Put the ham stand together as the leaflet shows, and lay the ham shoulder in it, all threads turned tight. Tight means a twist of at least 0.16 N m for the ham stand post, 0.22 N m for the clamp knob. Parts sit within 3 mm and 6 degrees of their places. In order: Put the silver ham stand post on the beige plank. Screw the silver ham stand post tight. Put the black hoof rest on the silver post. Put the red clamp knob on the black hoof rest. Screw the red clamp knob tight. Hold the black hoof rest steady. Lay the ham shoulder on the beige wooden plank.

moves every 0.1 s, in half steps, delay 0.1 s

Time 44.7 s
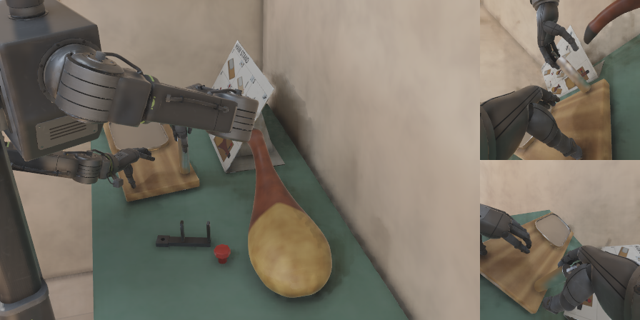C533 R458695575500600500464500593061t512505604i518578605m505581605r490576602l478576591e496630489 L428715569529586541451551429081t513506605i518411604m503410605r490410602l476412586e336659521

R521500522i499492501m498491500r500499500 Lt500510496
R470500516i499491501m499498500 Lt501511496
R424500497i500497500
R408500474i500498500m501502500 Lt503511496
R437500459i501500500e504512485
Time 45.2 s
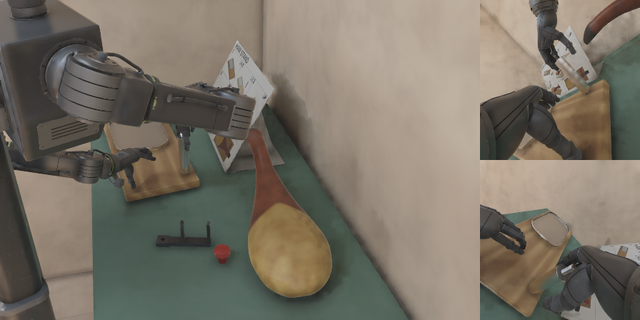C533 R456695577500600499465501594054t512505604i517572605m503572605r490573602l477576591e494630491 L428715569529586541451551429081t512508604i518411604m503410605r490410602l476412586e336659522

R477500457i500501500 Lt502512495
R518500477
R542500500 Lt502513495
R558502513l501494502 Lt502513495
R567502519r498494500
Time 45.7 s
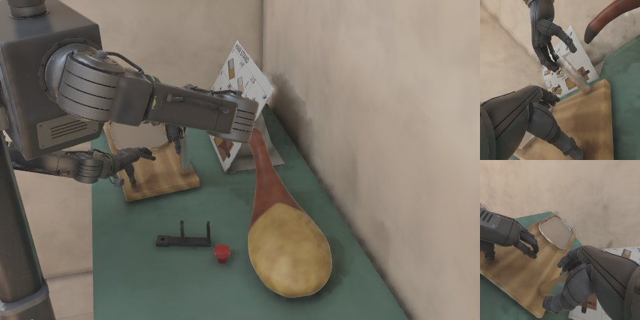C533 R453695573500600500464501593055t512505604i517573605m504574605r492581602l477579590e496630488 L428715570529586542452551429081t514508604i518411604m503410605r490410602l476412586e336659522

R571502524r498490501 Lt501514494
R562502525m498491500r499492500l500501500 Lt500515494
R522500524i498492501m498490500r500499500l500501500
R471500518i498490501m499497500e482498523 Lt501515493
R426500499i499494501m500501500r500502500
